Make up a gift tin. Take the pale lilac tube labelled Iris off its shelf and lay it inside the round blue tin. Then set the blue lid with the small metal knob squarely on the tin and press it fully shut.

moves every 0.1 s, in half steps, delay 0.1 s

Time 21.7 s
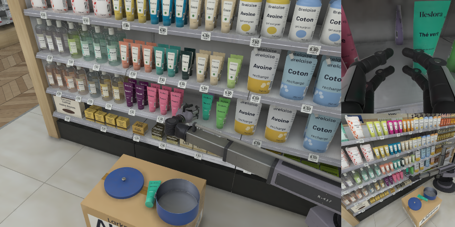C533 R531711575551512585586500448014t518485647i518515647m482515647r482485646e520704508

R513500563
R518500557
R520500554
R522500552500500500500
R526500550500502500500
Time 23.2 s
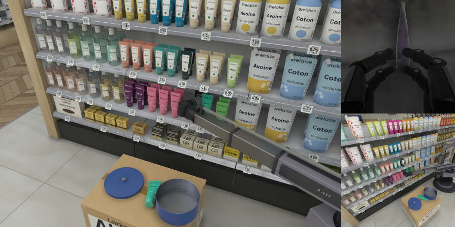C533 R552712613557512581582500443014t518485647i518515647m482515647r482485646e534704545

hold
hold
Rt500495500i500505500m500505500r500495500
Rt500489500i500511500m500511500r500489500
Rt500485500i500516500m500515500r500484500
Ri500512500r500488500
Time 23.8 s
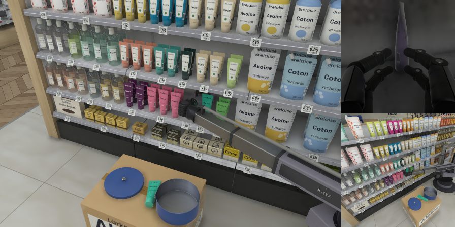C533 R552711613557512581582500442028t518477647i518521647m482522647r482479647e534704545

hold
hold
hold
hold
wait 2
R511500511
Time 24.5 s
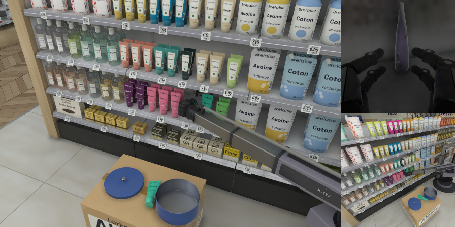C533 R552711613557512581582500442046t518469647i518531647m482531647r482469647e534704545

R522500522500502500500
R532500530500504500500
R532500532500504500500
R532500532500504500500
R530500530
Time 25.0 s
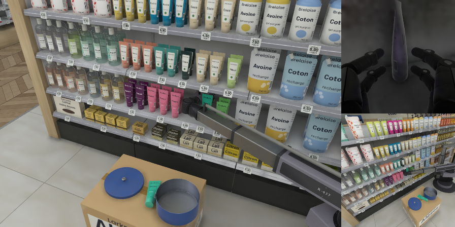C533 R559711620559512580580500440046t518469647i518531647m482531647r482469647e538704551

R522500524
R517500517
hold
hold
hold
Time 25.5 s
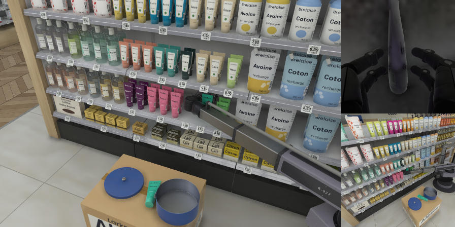C533 R563712624560512579580500440046t518469647i518531647m482531647r482469647e542704556

hold
R498500498
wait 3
Rt500506500i500495500m500494500r500505500
hold
Rt500506500i500495500m500494500r500505500
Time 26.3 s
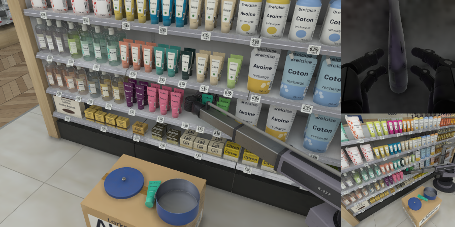C533 R563712624560512579580500440041t518472647i518529647m482528647r482471647e542704556

Rt500506500i500495500m500494500r500505500
Rt500506500i500495500m500494500r500505500
Rt500506500i500495500m500494500r500505500
Rt500506500i500495500m500494500r500505500
Rt500506500i500495500m500499500r500505500
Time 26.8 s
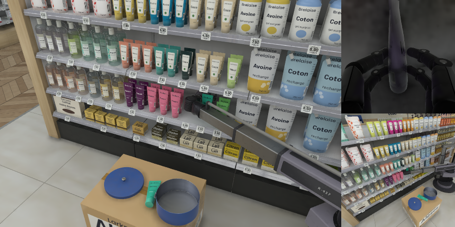C533 R563712624560512579580500440026t518481647i518522647m482521647r482478647e542704556

Rt500506500i500495500m500500499r500500499
Rt500500499i500495500r500499500
Rt500505498i500493498m500489497r500508498
Rt500515493i500480491m500476491r500523492
Rt500524488i500470484m500466484r500534484
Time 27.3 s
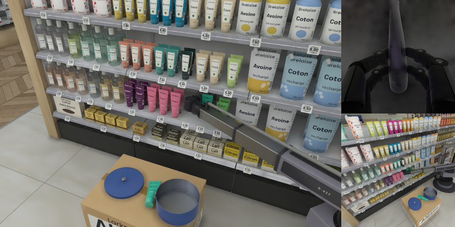C533 R563712624560512579580500440018t518484647i518517647m482521647r482478647e542704556

Rt500526486i500467481m500464481r500536481
Rt500525487m500464481
Rr500535482
R500500500
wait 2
R496490496504500496500
R493480491506500494500
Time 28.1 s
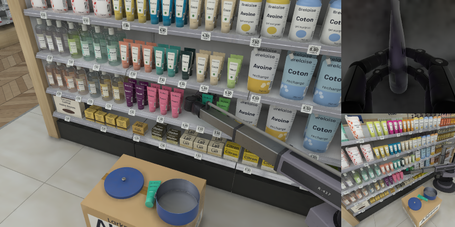C533 R563711624560512579580500440014t519486646i518516646m482519646r482481646e542704556

R481482481506500494500
R472490470
R463494463502496498500
R459496461
R459498463500494500500
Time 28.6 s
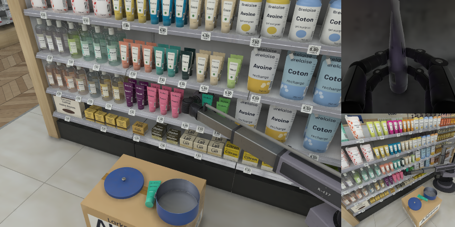C533 R558708619559507580580500440014t518486646i518516646m482520646r482481646e537704551

R458500465500494500500
R459500463500494500500
R461500463500496500500
R463500461500494500500
R463500459500494500500
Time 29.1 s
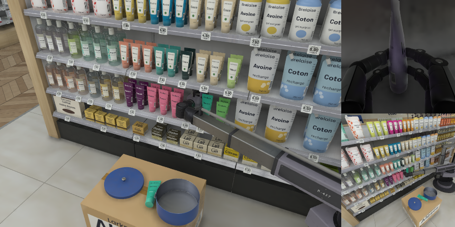C533 R547708609556507583583500444014t518486646i518516646m482520646r482481646e530704540

R465500459500494500500
R465500457500496500500
R469500456500496500500
R469500454
R473500452500498500500
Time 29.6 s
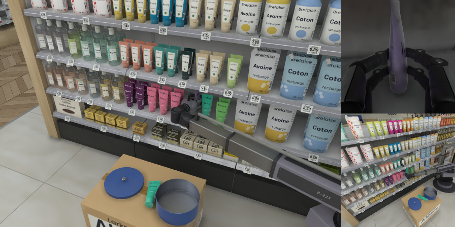C533 R538708598552507585586500448014t518486646i518516646m482520646r482481646e525704529

R478500450500498500500
R482498449
R484498447
R486500447
R488500443
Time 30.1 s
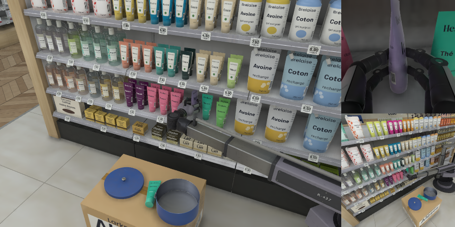C533 R532708584550507586586500450014t518486646i518516646m482520646r482481646e520704514

R494500441500502500500
R495498435500504500500
R497500428
R498500422500504500500
R502500418500506500500
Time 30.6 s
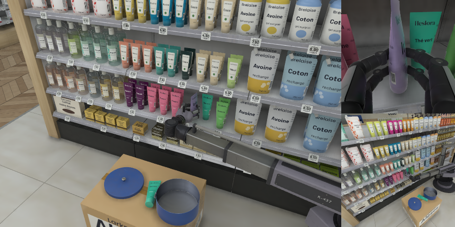C533 R531708569552507585585500448014t518486646i518516646m482520646r482481646e519704503

R504500416500508500500
R505500428500506500500
R506500448500504500500
R504500472
R501500490500502500500
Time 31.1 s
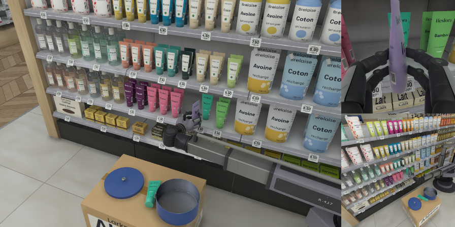C533 R532708550556507583583500444014t518486646i518516646m482520646r482481646e519704487

hold
hold
R476486496506486498500
R450472492512470495500
R425460480517456491500
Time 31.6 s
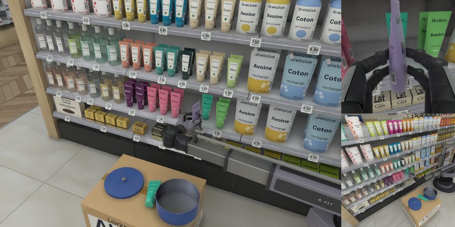C533 R530708549554506584584500446014t518487646i518516646m482520646r482481646e519704485

R414456472517450489500
R405454459519448487500
R403456453519448485500
R404462443519448483500
R410466437517450483500
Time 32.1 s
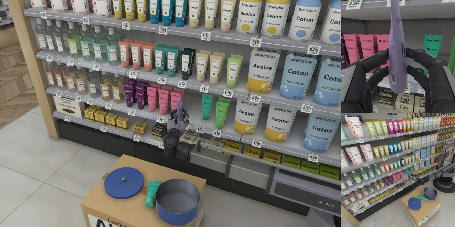C533 R507697541514489598599497485014t518487646i518516646m482520646r482481646e521703470

R428474443513460487500
R447480454509470491500
R470488474506482494500
R489496491
hold
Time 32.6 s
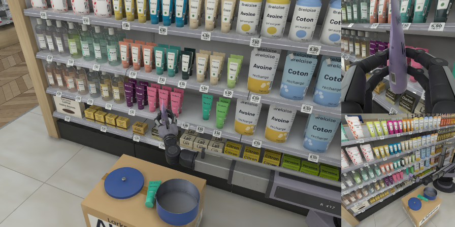C533 R490690528482479596598487515014t518487646i518516646m482520646r482481646e524704460

hold
hold
R502494500t500523488i500466481
R502480500e500482500
R500464500e500466500
R500450500e498456500
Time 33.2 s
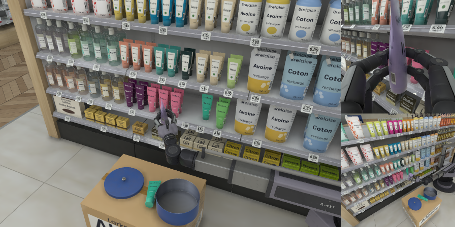C533 R489689528481478596598486516014t518486646i518516646m482520646r482481646e524702460

R500442500e498454502
R500442500e500452502
R500446500e498454502
R500446500e500454500
R500446500e500454500
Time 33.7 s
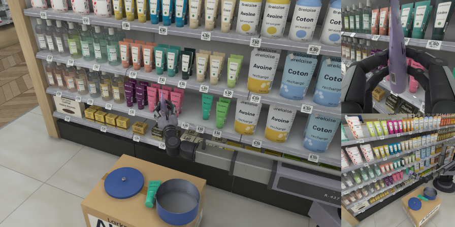C533 R489676528482477595598486516014t518486646i518516646m482520646r482481646e524690460

R500448500e500454500
R500448500e500452500
R500448500e500454500
R500450500e500454500
R500456500e500454500
